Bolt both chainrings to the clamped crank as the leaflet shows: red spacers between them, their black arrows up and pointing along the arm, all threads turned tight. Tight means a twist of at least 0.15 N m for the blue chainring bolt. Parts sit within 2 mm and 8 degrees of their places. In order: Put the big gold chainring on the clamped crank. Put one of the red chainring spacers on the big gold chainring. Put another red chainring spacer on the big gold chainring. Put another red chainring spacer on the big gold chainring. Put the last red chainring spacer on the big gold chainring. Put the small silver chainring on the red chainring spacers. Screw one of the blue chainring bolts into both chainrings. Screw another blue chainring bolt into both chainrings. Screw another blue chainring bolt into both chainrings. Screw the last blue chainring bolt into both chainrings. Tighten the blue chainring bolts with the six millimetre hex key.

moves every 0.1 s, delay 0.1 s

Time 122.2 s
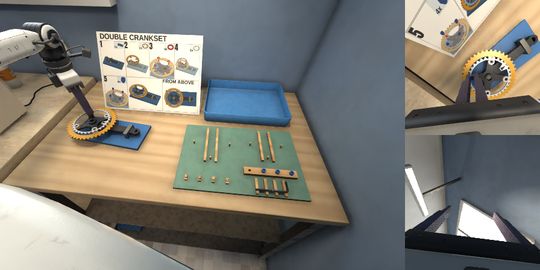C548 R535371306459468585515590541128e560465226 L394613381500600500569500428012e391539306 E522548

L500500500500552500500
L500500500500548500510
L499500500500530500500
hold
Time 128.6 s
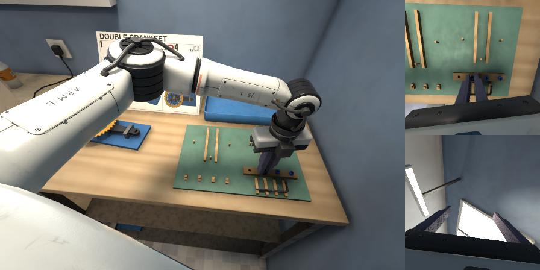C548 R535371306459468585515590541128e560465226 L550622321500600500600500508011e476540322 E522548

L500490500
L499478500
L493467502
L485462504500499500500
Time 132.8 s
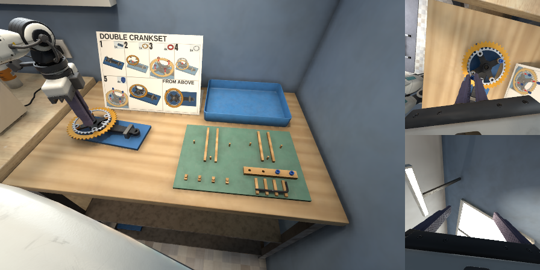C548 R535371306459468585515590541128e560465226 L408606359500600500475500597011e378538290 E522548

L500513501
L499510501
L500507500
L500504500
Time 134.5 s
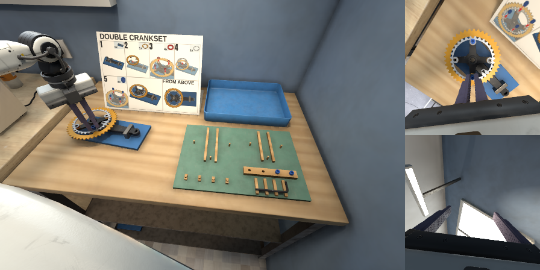C548 R535371306459468585515590541128e560465227 L407612359500600500581500559011e378539290 E522548

L500502500500551500500
L500502500500551500500
L500502500500551500500
L500502500499551500500
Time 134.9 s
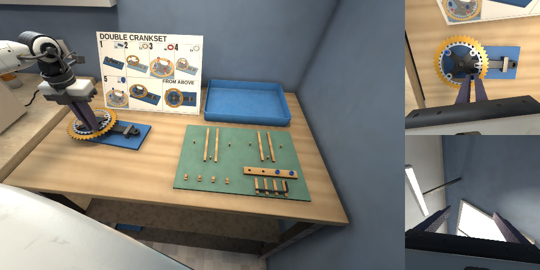C548 R535371306459468585515590541128e560465226 L407612359500600500599500485011e378538290 E522548

L500502500499550500500
L500502500500550500500
L500502500500551500500
L500502500500551500500
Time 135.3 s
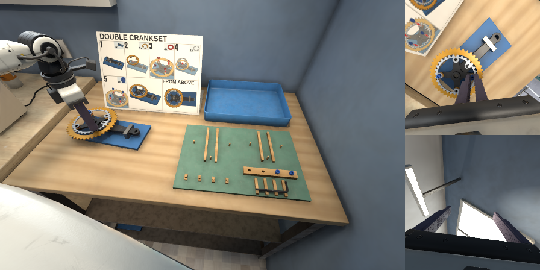C548 R535371306459468585515590541128e560465226 L407612359500600500560500420011e378539290 E522548

L500502500500551500500
L500502500500551500500
L500502500500551500500
L500502500500551500500
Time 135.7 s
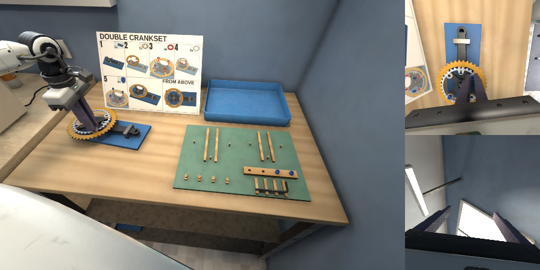C548 R535371306459468585515590541128e560465226 L407612359500600500487500401011e378539290 E522548

L500502500500551501500
L500502500500550501500
L500502500499550500500e501497501
L500502500499551500500
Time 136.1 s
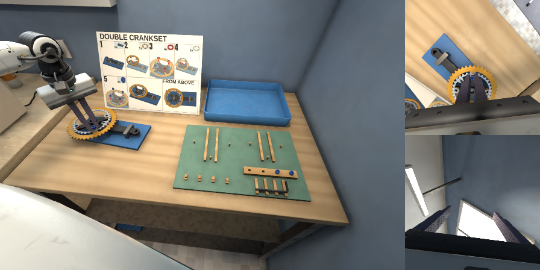C548 R535371306459468585515590541128e560465226 L407612359500600500421500438011e378539290 E522548

L500502500500551500500
L500502500500547500510
L500502500500529500508
L500502500500510500500
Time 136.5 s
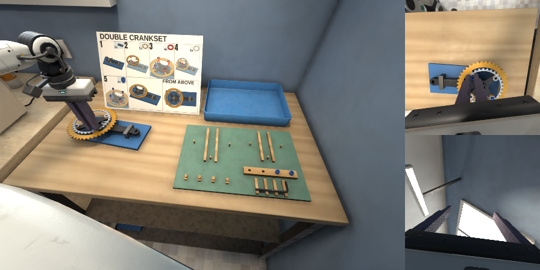C548 R535371306459468585515590541128e559465226 L407612359500600500400500505011e378539290 E522548

hold
hold
hold
L500500500500496500500
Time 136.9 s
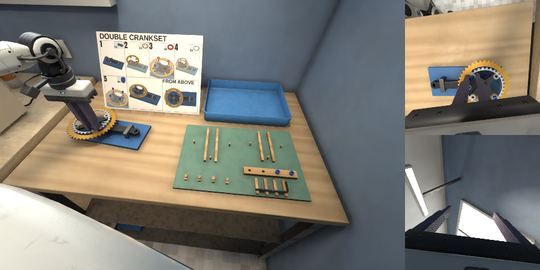C548 R535371306459468585515590541128e559465226 L408613359500600500400500508019e378539290 E522548

L500499500500478500500
L500499500500459500500
L500500500500451500500
L500500500500449500500
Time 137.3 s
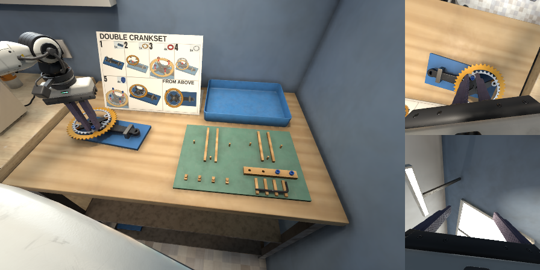C548 R535371306459468585515590541128e559465226 L408613359500600500403500476019e378539290 E522548

L500500500500449500500
L500500500500449500500
L500499500500449500500
L500500500500449500500
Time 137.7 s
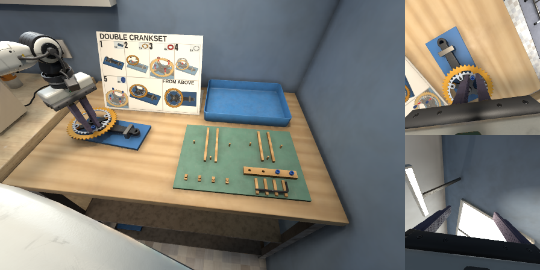C548 R535371306459468585515590541128e559465226 L407613359500600500457500410019e379539290 E522548

L500500501501449500500
L500500500501449500500
L500500500500449499500e500496500
Re503501502 L500500500500449499500
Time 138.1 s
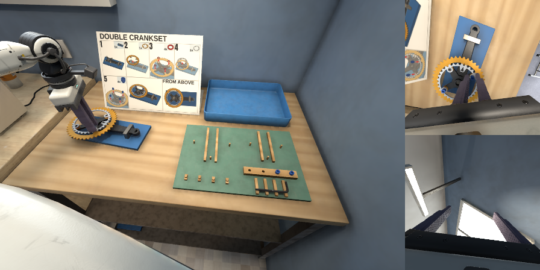C548 R535371306459468585515590541128e559465226 L407613359499600500525500403019e379539290 E522548

L500499500500449500500
L500501499500449501500
L500500500500449500500
L500500500500449500500
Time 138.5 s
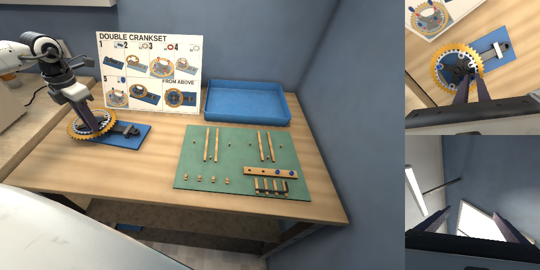C548 R535371306459468585515590541128e560465226 L408613359500600500591500458019e379538290 E522548

L500500500500449500500
L500500501501449500500
L500500500501449500500
L500500500500449500500
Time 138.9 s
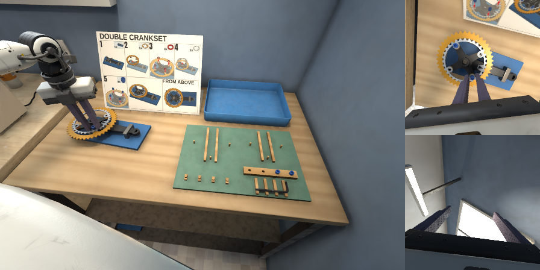C548 R535371306459468585515590541128e560465226 L407613359500600500594500535019e379539290 E522548

L500500500500449500500
L500500500500449500500
L500500500500449500500
L500500500500449500500
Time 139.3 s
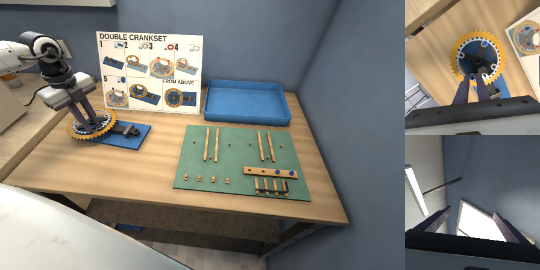C548 R535371306459468585515590541128e560465226 L408613359500600500541500591019e379539290 E522548

L500500500500449500500
L500500500500449500500
L500500500500449500500e500496500
L500500500500453500500
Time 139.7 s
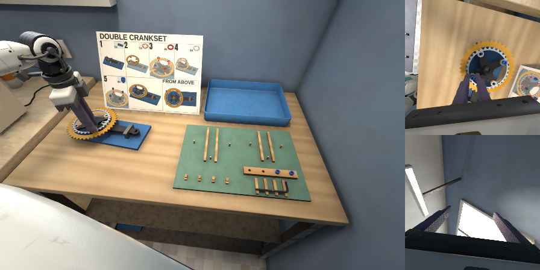C548 R535371306459468585515590541128e560465226 L407613359500600500465500594019e379539290 E522548

L500499500500471500500
L500501499
L500500500500499500500
L500500500500500500487
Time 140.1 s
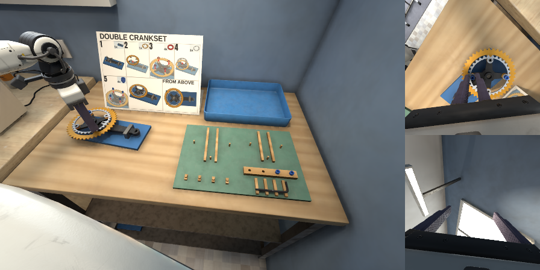C548 R535371306459468585515590541128e560465226 L408613359500600500434500575019e379538290 E522548

hold
hold
hold
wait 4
L500500500500522500500
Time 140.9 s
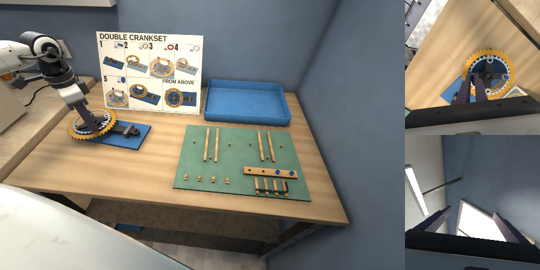C548 R535371306459468585515590541128e560465226 L408613359500600500434500575012e379538290 E522548

L500500500500544500500
L500500500500550500500
L500500500500551500500
L500500500500551500500
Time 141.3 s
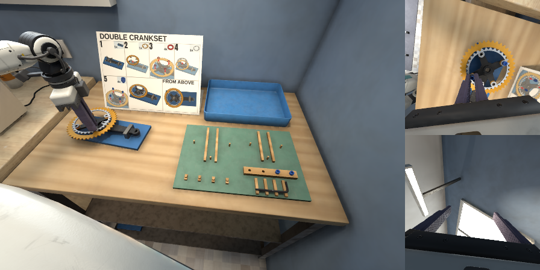C548 R535371306459468585515590541128e560465226 L408613359500600500481500598012e379538290 E522548

L500500500500551500500
L500500500500551500500
L500500500500551500500
L500500500500551500500
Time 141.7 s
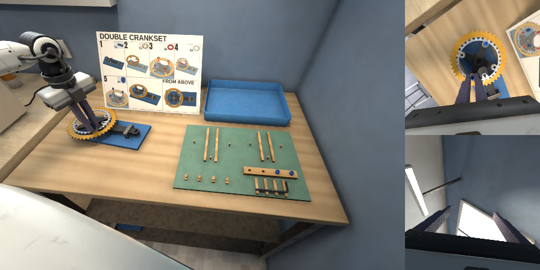C548 R535371306459468585515590541128e560465226 L408613359500600500548500588012e379539290 E522548

L500500500500551500500
L500500500499551500500
L500500500499551500500
L500500500500551500500
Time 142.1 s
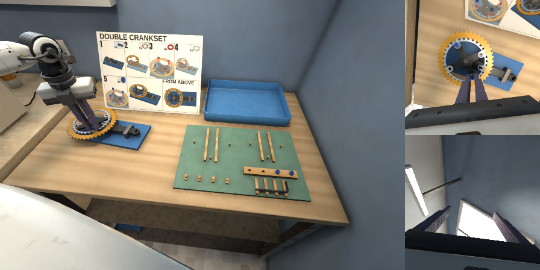C548 R535371306459468585515590541128e560465226 L407613359500600500598500518012e379539290 E522548

L500500500500551500500
L500500500500551500500
L500500500500551500500e500496500
Re501500500 L500500500500551500500
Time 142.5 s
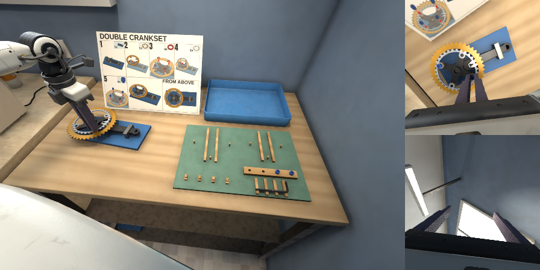C548 R535371306459468585515590541128e560465226 L407613359500600500582500443012e379539290 E522548

L500500500500551500500
L500500500500551500500
L500500500500551500500
L500500500500551500500
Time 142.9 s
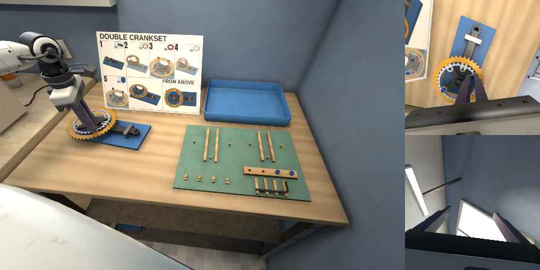C548 R535371306459468585515590541128e560465226 L407613359500600500518500402012e378538290 E522548

L500500500500551500500
L500500500500551500500
L500500500500551501500
L500500500500551501500
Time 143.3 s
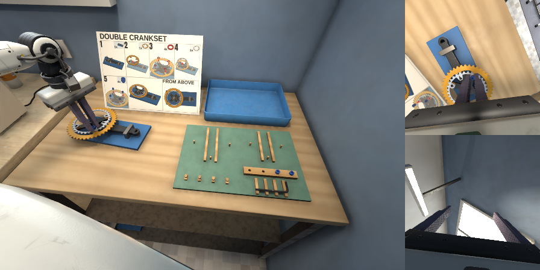C548 R535371306459468585515590541128e560465226 L407613359500600500451500413012e378539290 E522548

L500500500500551500500
L500500500499551500500
L500500500499547500510
L500500500500529500508
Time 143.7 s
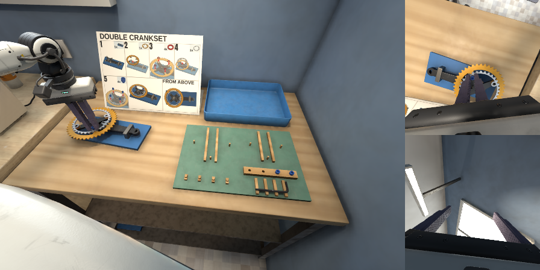C548 R535371306459468585515590541128e560465226 L408613359500600500401500483012e379539290 E522548

hold
hold
L500500500500500500500
hold
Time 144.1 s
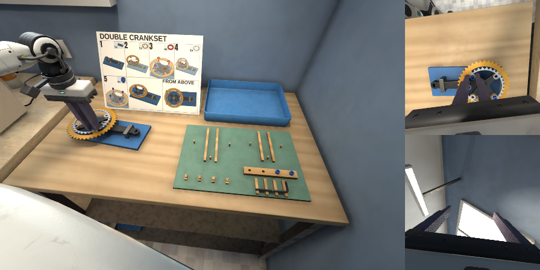C548 R535371306459468585515590541128e560465226 L408613359500600500400500508020e379539290 E522548

L500500500500496500500
L500500500500478500500
L500500500500459500500
L500500500500451500500
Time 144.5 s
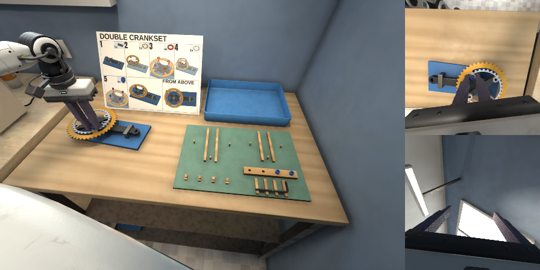C548 R535371306459468585515590541128e560465226 L408613359500600500401500485020e379539290 E522548

L500500500500449500500
L500500500500449500500
L500500500500449500500e500496500
L500500500500449500500
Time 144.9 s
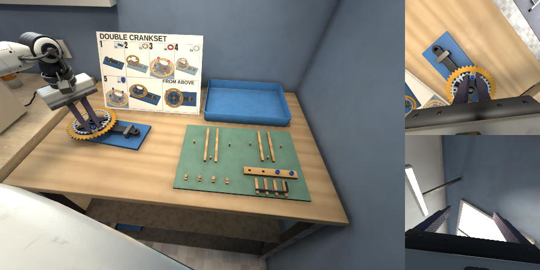C548 R535371306459468585515590541128e560465226 L407613359500600500440500420020e379539290 E522548

L500499500501449500500
L500501499500449500500
L500500500500449500500
L500500501500449500500
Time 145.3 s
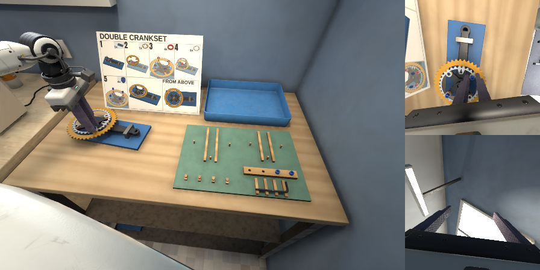C548 R535371306459468585515590541128e559465226 L408613359500600500515500401020e379538290 E522548

L500500500500449500500
L500500500501449500500
L500500500501449500500
L500500500500449500500
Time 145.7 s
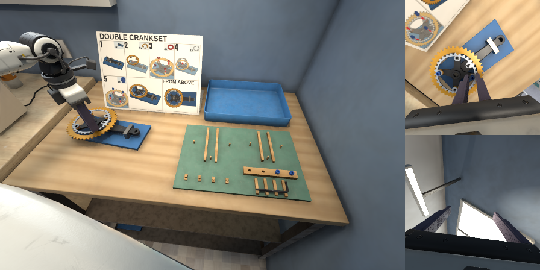C548 R535371306459468585515590541128e559465226 L407613359499600500581500441020e379539290 E522548

L500500500500449500500
L500500500500449500500
L500500500501449500500
L500500500501449500500
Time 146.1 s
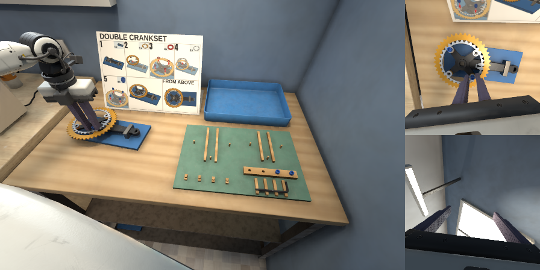C548 R535371306459468585515590541128e559465226 L407613359500600500599500516020e379539290 E522548

L500500500500449500500
L500500500500449500500
L500500500500449500500
L500500500500449500500e500496500
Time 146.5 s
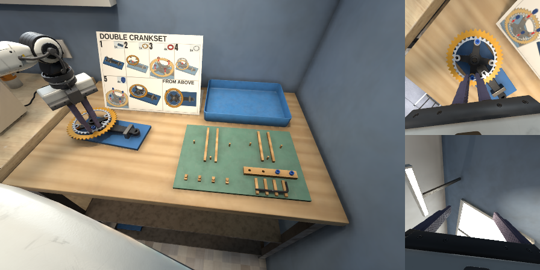C548 R535371306459468585515590541128e559465226 L407613359499600500559500581020e379539290 E522548

Re502500501 L500500500500449500500
L500499500501449500500
L500501499500449500500
L500500500500449500500
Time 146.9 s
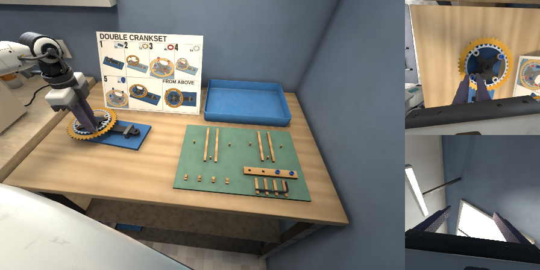C548 R535371306459468585515590541128e560465226 L407613359500600500484500599020e378538290 E522548

L500500500500453500500
L500500500500471500500
hold
hold
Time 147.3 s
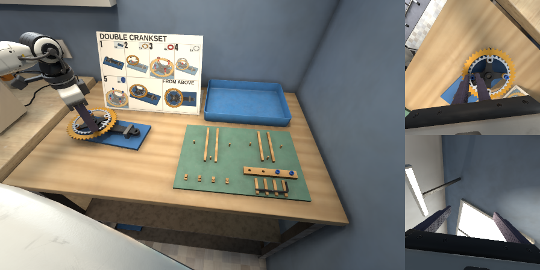C548 R535371306459468585515590541128e560465226 L407613359500600500434500575020e379539290 E522548

L500500500500500500487
hold
hold
hold
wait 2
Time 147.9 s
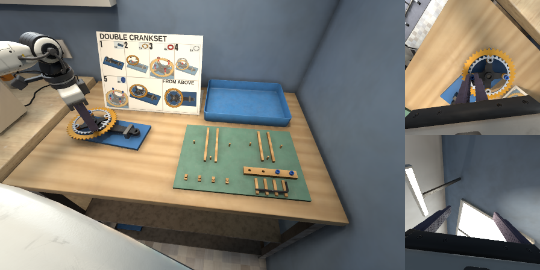C548 R535371306459468585515590541128e560465226 L408613359500600500434500575012e379539290 E522548

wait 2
L500500500500522500500
L500500500500544500500
L500500500500550500500
L500500500500551500500
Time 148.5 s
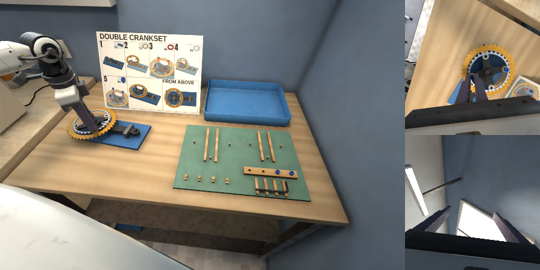C548 R535371306459468585515590541128e560465226 L408613359500600500463500593012e379539290 E522548

L500500500500551500500
L500500500499551500500
L500500500499551500500
L500500500500551500500
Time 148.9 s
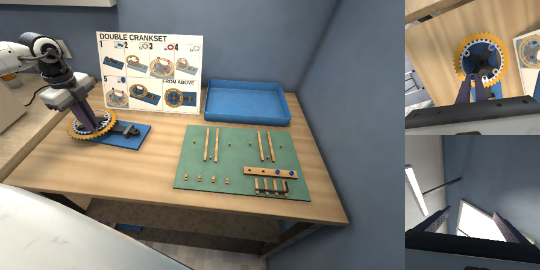C548 R535371306459468585515590541128e560465226 L408613359500600500539500592012e379539290 E522548

L500500500500551500500
L500500500500551500500
L500500500500551500500
L500500500500551500500e500496500
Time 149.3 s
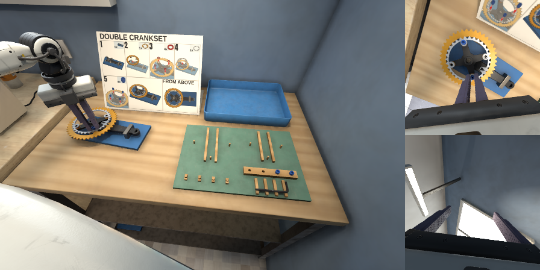C548 R535371306459468585515590541128e559465226 L408613359500600500593500537012e379539290 E522548

Re502500501 L500500500500551500500
L500500500500551500500
L500500500500551500500
L500500500500551500500
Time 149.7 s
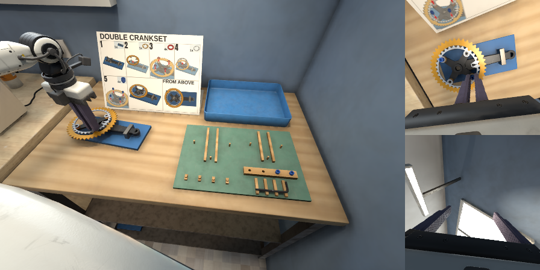C548 R535371306459468585516590541128e560465226 L408613359500600500592500460012e379538290 E522548

L500500500500551500500
L500500500500551500500
L500500500500551500500
L500500500500551500500
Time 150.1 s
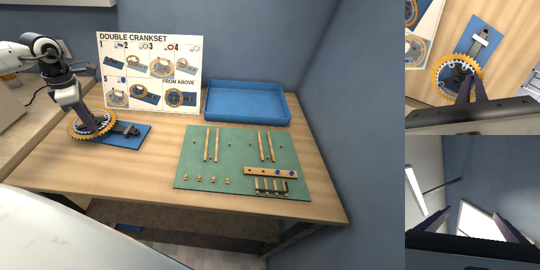C548 R535371306459468585515590541128e560465226 L408613359500600500537500407012e379539290 E522548

L500500500500551500500
L500500500500551500500
L500500500500551500500
L500500500500551501500
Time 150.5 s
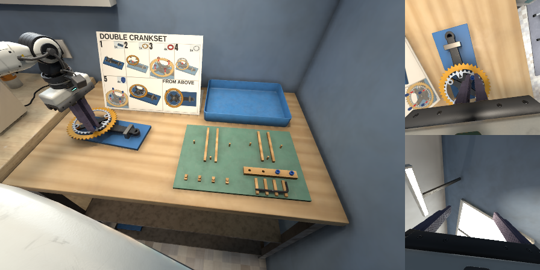C548 R535371306459468585515590541128e560465226 L408613359500600500460500408012e379539290 E522548

L500500500500551501500
L500500500500551500500
L500500500500550500500
L500500500500547500510
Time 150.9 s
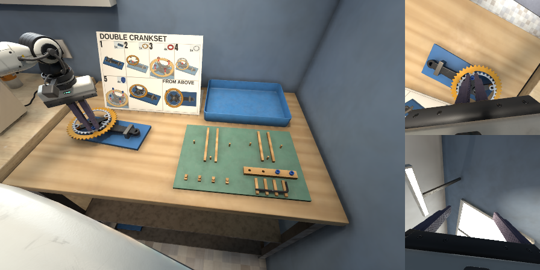C548 R535371306459468585515590541128e560465226 L407613359500600500407500464012e378539290 E522548

L500500500500529500507
L500500500500510500500
hold
L500500500500496500500
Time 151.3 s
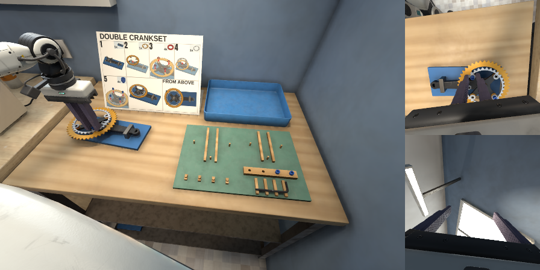C548 R535371306459468585515590541128e560465226 L407613359500600500400500509019e378539290 E522548

L500500500500478500500e501496501
L500500500500459500500
L500500501500450500500
L500501499499449500500
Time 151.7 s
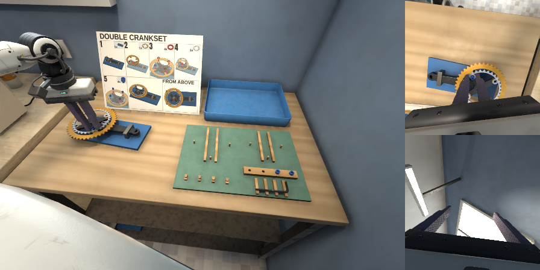C548 R535371306459468585515590541128e560465226 L408613359500600501403500476019e378538290 E522548

L500500500500449500500
L500500500500449500500
L500500500500449500500
L500500500500449500500
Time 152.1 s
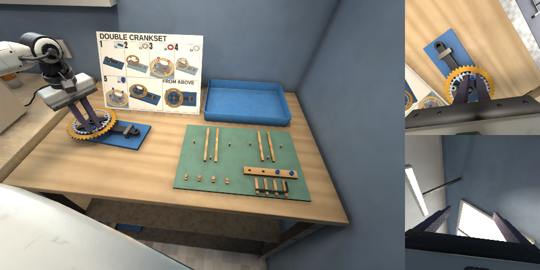C548 R535371306459468585515590541128e560465226 L408613359500600500449500414019e379538290 E522548

L500500500501449500500
L500500500501449500500
L500500500500449500500
L500500500500449500500
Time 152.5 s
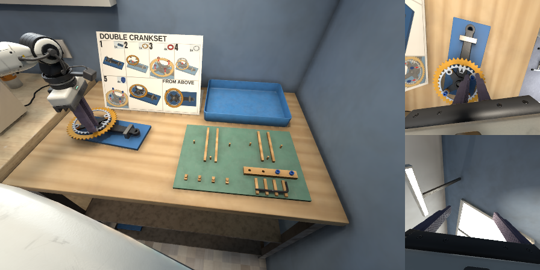C548 R535371306459468585515590541128e560465226 L408613359500600500525500403019e379539290 E522548

L500500500500449500500
L500500500500449500500
L500500500501449500500
L500500500501449500500
